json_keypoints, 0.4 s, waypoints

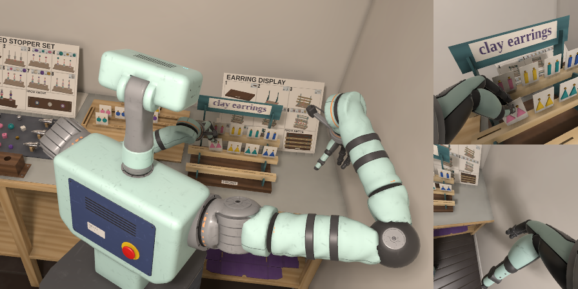R 358 -351 422, -23 13 -96, 84 -48 -26, 81, tips 13 -10 103, 18 89 104, 3 90 105. L 553 66 159, 37 -41 -83, -86 -49 -15, 0, tips 12 -33 104, 18 -43 105, 4 -43 105. Base. Camera -461 -389 1089, 69 30 -65, 49 -87 11
{"right": {"points": [385.1, -367.1, 537.7, 315.6, -327.0, 435.4, 399.8, -375.1, 408.7], "thumb": [12.6, -10.4, 103.3], "index": [17.8, 89.0, 104.3], "middle": [3.4, 89.6, 105.3]}, "left": {"points": [508.1, 115.3, 258.6, 544.5, 61.6, 157.2, 561.7, 71.4, 160.1], "thumb": [12.4, -33.1, 104.0], "index": [17.9, -42.7, 105.0], "middle": [3.7, -43.0, 105.3]}, "base": [0.0, 0.0, 0.000]}

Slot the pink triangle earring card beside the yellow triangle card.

{"right": {"points": [385.2, -367.8, 537.8, 315.7, -327.8, 435.3, 400.0, -375.8, 408.7]}, "left": {"points": [519.2, 94.7, 260.3, 550.4, 53.9, 151.4, 566.7, 65.3, 153.6], "thumb": [13.4, -43.1, 100.3], "index": [17.0, -37.7, 103.0], "middle": [3.9, -39.4, 104.0]}, "base": [0.2, -0.2, 0.000]}
